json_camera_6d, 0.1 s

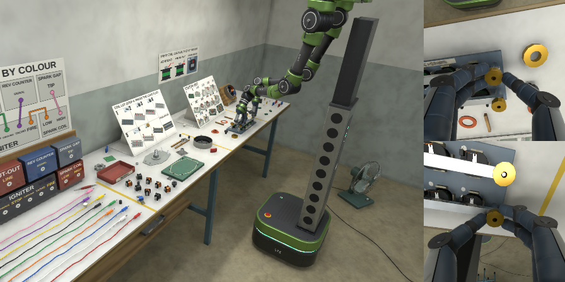R 307 -191 2353, -7 88 46, 26 -43 86, 17, tips 0 -19 145, 12 15 146, -12 16 145. L 190 -112 2168, -6 89 45, -70 28 -66, 17, tips 0 18 145, 12 -16 146, -12 -16 146. Base. Camera 914, 9 -89 -45
{"right": {"position": [0.307, -0.191, 2.353], "rotation": [-0.964, -0.178, 0.198, 0.258, -0.432, 0.864], "gripper": 0.017, "thumb": [0.000, -0.019, 0.145], "index": [0.012, 0.015, 0.146], "middle": [-0.012, 0.016, 0.145]}, "left": {"position": [0.190, -0.112, 2.168], "rotation": [0.714, 0.357, -0.602, -0.697, 0.284, -0.659], "gripper": 0.017, "thumb": [0.000, 0.018, 0.145], "index": [0.012, -0.016, 0.146], "middle": [-0.012, -0.016, 0.146]}, "base": [0.000, 0.000, 0.000]}

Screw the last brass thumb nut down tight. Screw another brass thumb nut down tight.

{"right": {"position": [0.307, -0.191, 2.352], "rotation": [-0.559, -0.414, 0.719, 0.826, -0.196, 0.529], "gripper": 0.002, "thumb": [0.000, -0.011, 0.142], "index": [0.012, 0.009, 0.144], "middle": [-0.012, 0.012, 0.144]}, "left": {"position": [0.188, -0.113, 2.170], "rotation": [0.073, 0.456, -0.887, -0.994, -0.042, -0.104], "gripper": 0.003, "thumb": [0.000, 0.011, 0.143], "index": [0.012, -0.010, 0.144], "middle": [-0.012, -0.012, 0.145]}, "base": [0.000, 0.000, 0.000]}
